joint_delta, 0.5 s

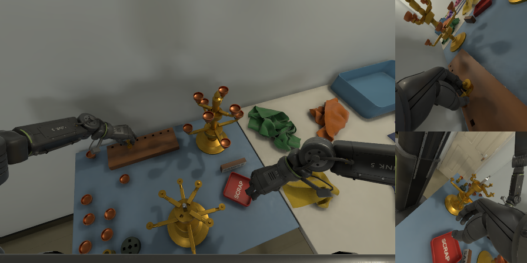R joints 78 71 -114 128 -81 42 116, 293 -181 182, 0 0 -100, -26 97 0, 20, tips 13 23 105, 20 56 105, 5 56 106, -8 34 55, -18 33 50. L joints 64 47 -106 61 -39 32 84, 544 292 59, 13 5 -99, -35 94 1, 8, tips 13 -28 104, 20 -49 106, 5 -48 106, -8 -34 50, -18 -34 45. Torso joints 870. Base. Head 0 54. Camera 127 0 730, 58 0 -81, 0 -100 0

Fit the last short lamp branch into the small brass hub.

R500500500500500500500501t500500500i500500500m500500500r500500500l500500500 L607554420641450505641492t501487496i498507498m500506497r500499497l500499498 E501500
